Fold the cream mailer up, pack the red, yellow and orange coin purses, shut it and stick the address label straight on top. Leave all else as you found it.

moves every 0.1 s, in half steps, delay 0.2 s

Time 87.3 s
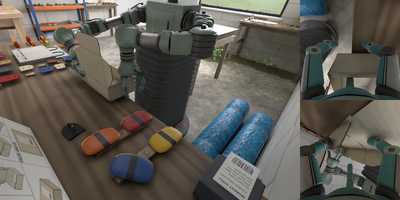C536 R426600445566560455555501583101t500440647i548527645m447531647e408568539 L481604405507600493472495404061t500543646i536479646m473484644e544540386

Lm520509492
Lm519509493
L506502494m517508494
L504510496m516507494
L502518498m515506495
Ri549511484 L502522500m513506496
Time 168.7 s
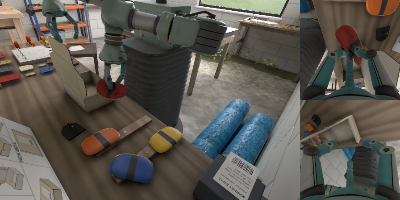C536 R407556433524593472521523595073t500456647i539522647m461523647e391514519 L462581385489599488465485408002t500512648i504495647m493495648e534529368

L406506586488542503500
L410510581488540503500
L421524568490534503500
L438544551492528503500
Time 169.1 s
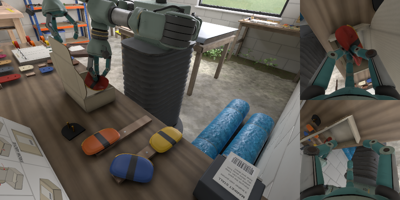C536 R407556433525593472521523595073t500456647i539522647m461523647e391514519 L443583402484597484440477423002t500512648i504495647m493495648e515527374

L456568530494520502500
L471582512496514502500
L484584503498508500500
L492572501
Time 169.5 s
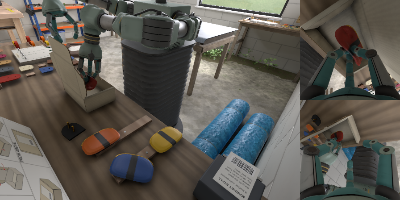C536 R407556434525593472521524595073t500456647i539522647m461523647e391514519 L435593407482597482432475431002t500512648i504495647m493495648e505534379

L498556500500502500500
L500542500
L502526500
Lt500487494i489509492m512508492
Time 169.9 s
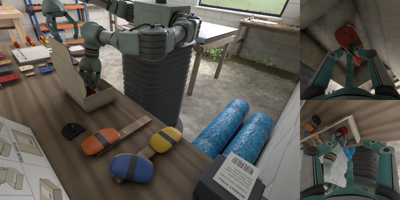C536 R407556433525593472521524595073t500456647i539522647m461523647e391514519 L433606407482597483430475433002t500512648i504495647m493494648e503541379

L502500502502500498500t500499498i501503497m501502497
Lt500522500i523490501m480490501
L502496502504500498500t500536499i536482500m465482500
L502498500502500498500t500533499i534482500m465481500
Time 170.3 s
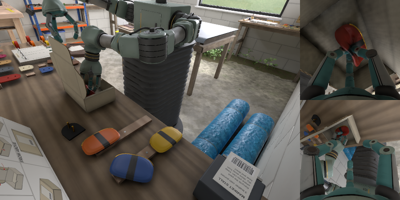C536 R407556433525593472521524595073t500456647i539522647m461523647e391514520 L433607407483597483430476433009t500517648i508494646m490493647e503542379

L502498500502500498500t500520498i524486498
L502498500502500498500i512493499m490494499
L502496502502500498500m497498499
Li502499500
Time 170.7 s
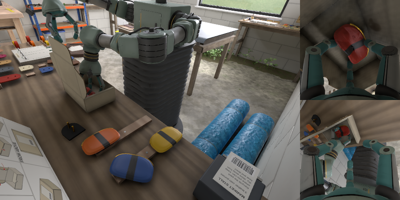C536 R407556433525593472521524595073t500456647i539522647m461523647e391514519 L433607407484598485430478432082t500550647i542476647m457475647e503543379

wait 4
L504498500
hold
hold
L506454502
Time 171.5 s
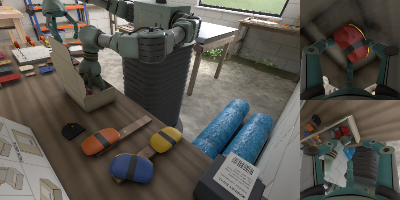C536 R407556433525593472521524595073t500456647i539522647m461523647e391514519 L434607407485598485430479432085t500550646i544475647m457475646e503542379

L508412501
L514384497500496502500
L525398488502490500500
L549430464504480500500
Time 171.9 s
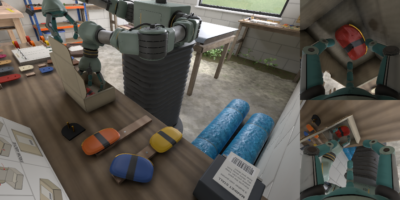C536 R407556433525593472521523595073t500456647i539522647m461523647e391514519 L435595407484598485430478432085t500550646i544475647m457475646e504535379

L570462440508470499500
L588484425508462501500
L592492421508458501500
L596494420508456501500
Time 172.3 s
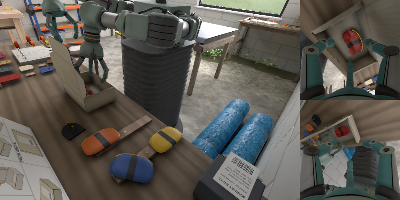C536 R407556434525593472521524595073t500456647i539522647m461523647e391514519 L443586400486598486440480423085t500550646i544475647m457475646e516530374

L594496420510458501500
L592494421510458501500
L588496423508458499500
L578498424508458499500
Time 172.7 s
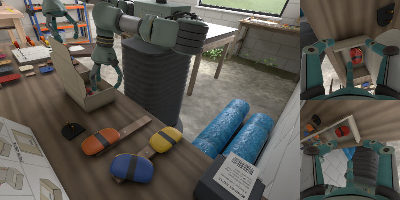C536 R407556433525593472521524595073t500456647i539522647m461523647e391514519 L460585385488599488463485409085t500550646i544475647m457475646e536532368

L562500427508458499500t500504500i503498500m496498500
L541504431506456500500t500513500i511494500m489494500
L519506436506456498500t500515500i513492500m486492500
L497512440506458498500
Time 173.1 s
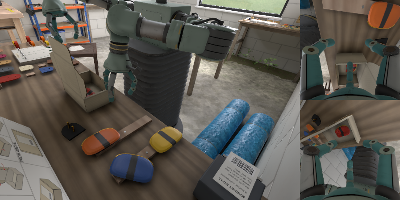C536 R407556433524593472521524595073t500456647i539522647m461523647e391514519 L474586370491599491491491401093t500555647i547473647m453473647e549533366

L480514443506458498500
L470516446506458498500t500502500m498499500
L468516446504458498500i501500500
L468516446504458498500
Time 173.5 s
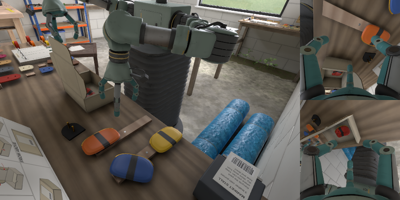C536 R407556433524593472521523595073t500456647i539522647m461523647e391514519 L473588360494600493515494401116t500566647i557467647m443467647e546535366

L466516445504458498500
L466516445506456498500
L466516445506458498500
L468516446504458498500
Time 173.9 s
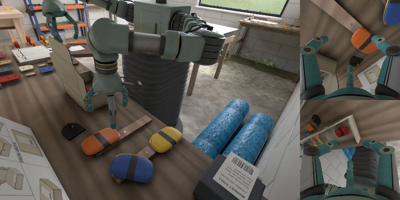C536 R407556433524593472521523595073t500456647i539522647m461523647e391514519 L466592348498600497543498410117t500566647i557467647m442466647e536537367

L470514450504460498500
L479510468502472498500
hold
L500498498
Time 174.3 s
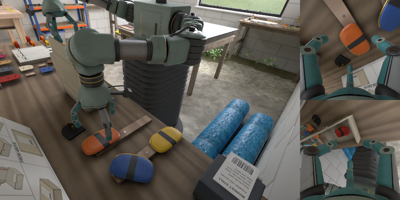C536 R407556433524593472521523595073t500456647i539522647m461523647e391514519 L461595340500600500562500422117t500567647i557467647m442466647e525539370

hold
hold
hold
hold
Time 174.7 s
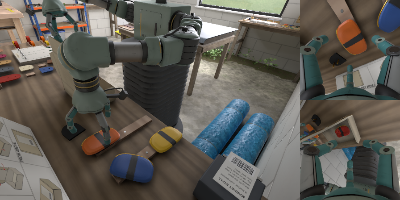C536 R407556433524593472521524595073t500456647i539522647m461523647e391514520 L460595339501600500565499424117t500567647i557467647m442466647e524539370

L500498504
hold
L500498506
L500496504
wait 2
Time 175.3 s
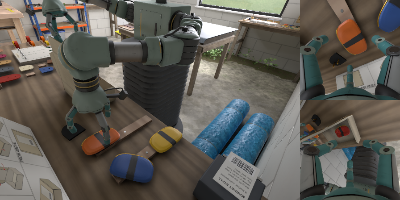C536 R407556433525593472521523595073t500456647i539522647m461523647e391514520 L460595339500600500565499424117t500567647i557467647m442466647e524539370

hold
L504516504500498502500t500498500i498501500m502501500
L504536504500496502500t500494501i494504501m507504501
L506548504t500499500i499500500m501501500
L502544502500496500500t500496500i496503500m505503500
L502538502500498500500t500500499i500500499m500500499
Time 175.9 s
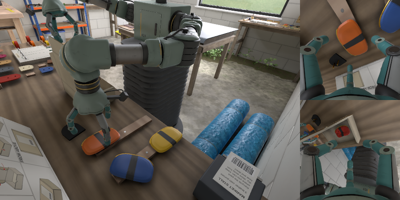C536 R407556433525593472521523595073t500456647i539522647m461523647e391514520 L460599339500600500566500425110t500563647i554469647m446468647e525542369

L502534502t500499500i497502500m503502500
L504522502t500495500i492504500m508504500
L506508498t500497500i497502500m503502500
L511500493i500500499m501500500
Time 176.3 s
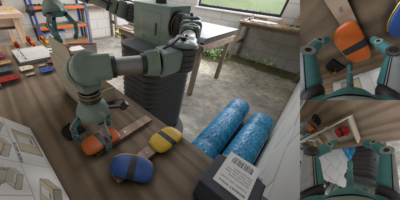C536 R407556433525593472521523595073t500456647i539522647m461523647e391514520 L461607339500600500566500425103t500561647i551471647m449471647e525546370

L515498487t500497500i496502500m504502500
L515498487t500499500i497502500m503502500
L511498491t500491500i490506500m510506500
L508498495t500489500i491505500m504503500
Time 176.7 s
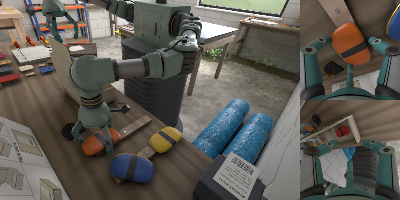C536 R407556433525593472521523595073t500456647i539522647m461523647e391514520 L462608337500600500566500425096t500558647i548472647m452472647e526546369

L506496498t500489500i496502500m504503500
Lt500492500i496502500m504503500
Lt500496500
Lt500500499i500501500m501500500
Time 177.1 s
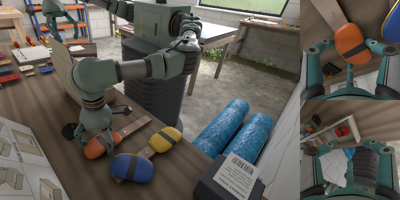C536 R407556433525593472521523595073t500456647i539522647m461523647e391514520 L463608336500600500567500425081t500548647i542475647m457475647e526546369

Lt500496499i495504499m505503499
Lt500493499i492505499m508505499
hold
Lt500493499i493505499m507504499
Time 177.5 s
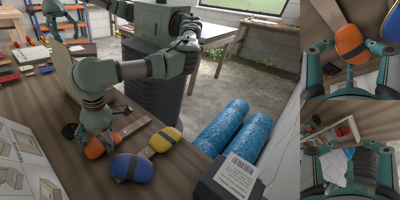C536 R407556433525593472521523595073t500456647i539522647m461523647e391514520 L464608336500600500567500425078t500548646i540476646m459476647e526546369

Lt500493499i493504499m506504499
Lt500493499i494504499m506504499
Lt500494500i494504499
Lt500494500m504503500
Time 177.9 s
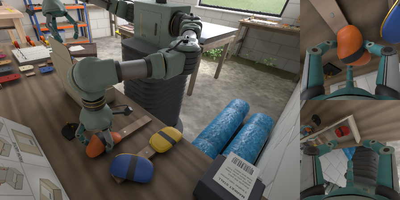C536 R407556433525593472521523595073t500456647i539522647m461523647e391514520 L464608336500600500567500425062t500541646i533480646m466480646e526546369

Lt500494500i495504500m504503500
Lm503502500
Li498502500
Lt500497500i499501500
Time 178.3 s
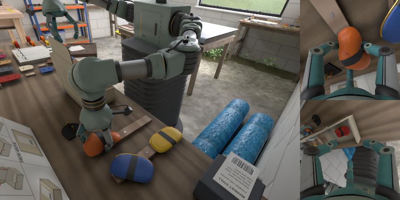C536 R407556433525593472521523595073t500456647i539522647m461523647e391514520 L464608336500600500567500425052t500536646i528483645m471483645e526546369

Lt500498500i501500500m499500500
L500488504m499499501
L502478504
L502460504500504500500t500498500m499500501
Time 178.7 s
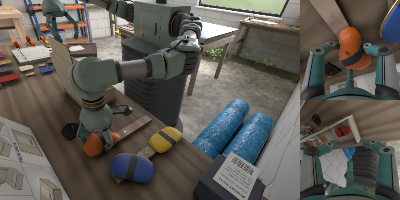C536 R407556433525593472521523595073t500456647i539522647m461523647e391514519 L463607336500600500567500425052t500535646i529483646m471483646e526546369

L502442502500508500500
L500418502500512500500t500499500i500500501
L500412504500514500500
L500436504
